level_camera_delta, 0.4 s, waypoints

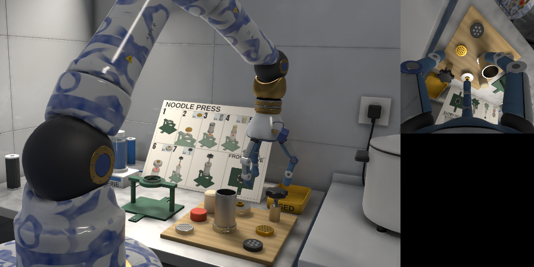R 152 264 852, -1 100 -2, -95 -1 31, 81, tips 0 -54 147, 40 23 147, -40 23 147. Base. Camera 1202, 1 19 98, 100 -4 0

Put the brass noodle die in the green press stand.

R519543511501496499477t500517500i491495500m509495500 B500500500
